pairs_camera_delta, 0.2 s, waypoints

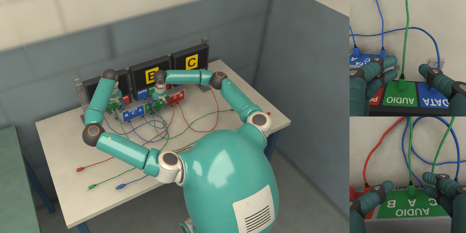R -84 -52 1737, -4 63 77, -88 34 -33, 44, tips 0 -30 145, 12 29 147, -12 32 146. L -307 -31 1574, -6 64 77, -86 36 -37, 31, tips 0 25 145, 12 -24 147, -12 -23 146. Base. Camera 2087, -2 -71 -70

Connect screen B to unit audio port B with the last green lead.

R: position x=+24 y=+11 z=-40 rotation rx=-0.3 ry=+7.7 rz=+7.8 grip=-3 thumb thumb_x=+0 thumb_y=+1 thumb_z=+0 index index_x=+0 index_y=+0 index_z=+0 middle middle_x=+0 middle_y=-4 middle_z=+0 | L: position x=+12 y=+38 z=-32 rotation rx=-0.3 ry=-7.5 rz=-8.1 grip=+8 thumb thumb_x=+0 thumb_y=+4 thumb_z=+0 index index_x=+0 index_y=-4 index_z=+0 middle middle_x=+0 middle_y=-5 middle_z=+0 | base forward=+0 left=+0 turn_left=+0.0
